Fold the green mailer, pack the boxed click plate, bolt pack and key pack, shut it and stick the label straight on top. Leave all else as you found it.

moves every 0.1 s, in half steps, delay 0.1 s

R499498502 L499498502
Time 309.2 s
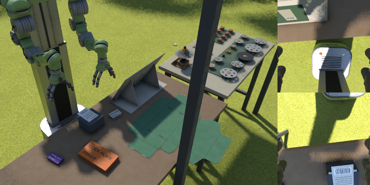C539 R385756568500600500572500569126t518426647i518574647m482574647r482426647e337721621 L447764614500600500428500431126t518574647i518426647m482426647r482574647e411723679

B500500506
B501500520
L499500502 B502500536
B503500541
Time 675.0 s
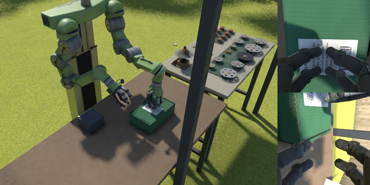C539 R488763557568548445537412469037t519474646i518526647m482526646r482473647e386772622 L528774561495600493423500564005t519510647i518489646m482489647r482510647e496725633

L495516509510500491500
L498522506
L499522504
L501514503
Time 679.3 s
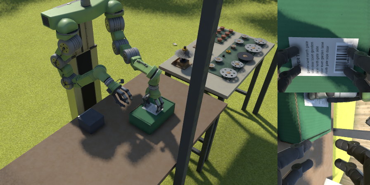C539 R487763557568548444537412469037t519474646i518526647m482526646r482473647e387773622 L527778563501600499423502564083t519546647i518447646m482448646r482545647e493727631

Li500503501m500496499r500504501
Li500513503m500512502
Li500517503m500517503r500504501
Li500518503m500514502
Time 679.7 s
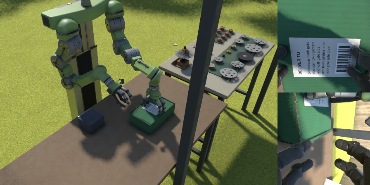C539 R488763557568548444537412469037t519474646i518526647m482526646r482473647e387773622 L528778562500600500423500564101t519551647i518435644m482434644r482550647e493726631

Li500516502m500511502
Li500514501m500510501
Li500513501m500509501
L496504505i500511501r500499500
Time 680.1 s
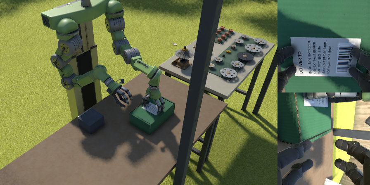C539 R488763557568548444537412469037t519474646i518526647m482526646r482473647e387773622 L528778562501600499423502564088t519551647i518448646m482446646r482553647e493727631

L496486505i500510501m500507501
L499464508t500501500i500507501
L506444519498500499500i500498500m500498500
L512438538496500494500i500492500m500495500r500500499
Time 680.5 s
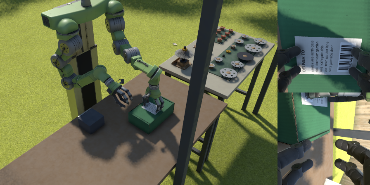C539 R488763557568548444537412469037t519474646i518526647m482526646r482473647e387773622 L528775563500600500423501564080t519552647i518456647m482453647r482552647e493725631

L517438554494500492500
L522438565492500491500t500501500i500494500m500496500r500502500
L526438568492500491500i500497499
L526438568492500491500t500502499i500497499m500498499
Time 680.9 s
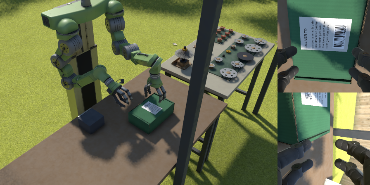C539 R488763557568548444537412469037t519474646i518526647m482526646r482473647e387773622 L531762572506600495423508564088t519553647i518449647m482448647r482552646e492723640

R499500502 L528438568493498489500t500501500
L523444563495498490500m500499500
L514464541497500495500m500499500
hold
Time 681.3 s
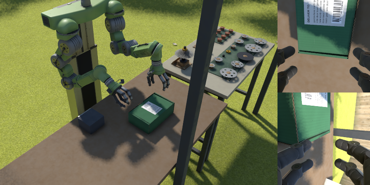C539 R488763557568548444537412469037t519474646i518526647m482526646r482473647e387773622 L537749586514598489424517562093t519554647i518446646m482446647r482554647e490721651

hold
hold
R530478474515504501500t500499500i500501500m500501500
R560454447530506504500m500502500r500499500
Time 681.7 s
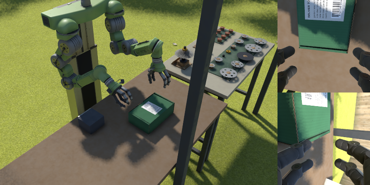C539 R488764557567549445537413468037t519474646i518526647m482526646r482473647e391773620 L538749587513599489424517563093t519554647i518446646m482446647r482554647e490721651

R576438431537506504500t500499500
R574438432537506504500t500499500i500502500r500498500
R572436431537508504500t500499500m500501500
R569434435537508504500t500498500i500502500m500502500r500498500
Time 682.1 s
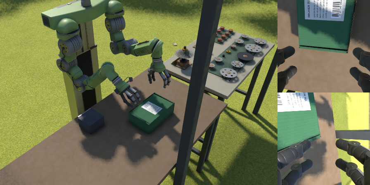C539 R502754544564562454537423448039t519472646i518527647m482528646r482473647e414766606 L538749587513599489424517563093t519554647i518446646m482446647r482554647e490721651

R561424445543508498500
R556414453549510493500t500498500i500502500m500502500r500498500
R553408457552512490500
R549412462547512491500
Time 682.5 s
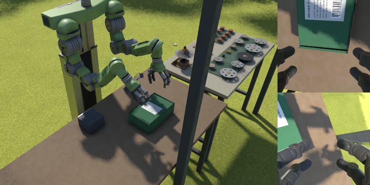C539 R516737531562574474532446422043t519470647i518530647m482530647r482470647e436740583 L538749587513599489424517563093t519554647i518446646m482446647r482554647e490721651

R529444476532508494500
R511478493512502496500
hold
hold
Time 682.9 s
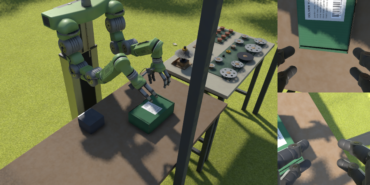C539 R522727527564576486527461412045t519470647i518530647m482530647r482470647e440730577 L538749587513599489424517563093t519554647i518446646m482446647r482554647e490721651

hold
hold
hold
R501500504
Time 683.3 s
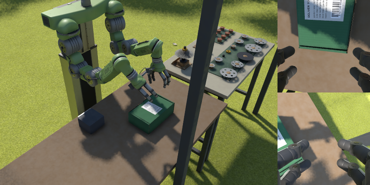C539 R522727527564575485527460412045t519470647i518530647m482530647r482470647e440731577 L538749587513599489424517563093t519554647i518446646m482446647r482554647e490721651

hold
hold
hold
B500498500
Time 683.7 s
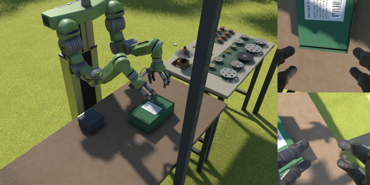C539 R522727528564575485527460412045t519470647i518530647m482530647r482470647e440731577 L538749587513599489424517563093t519554647i518446646m482446647r482554647e490721651

B501494500
B502486500
B503478501
R493500496 B503470501
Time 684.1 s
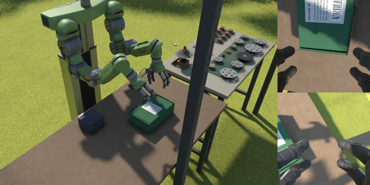C539 R521727526564575485527460413045t519470647i518530647m482530647r482470647e438731575 L536749585513599489424517563093t519554647i518446646m482446647r482554647e489721649

B504463501
B505457501
B506451502
B507446502
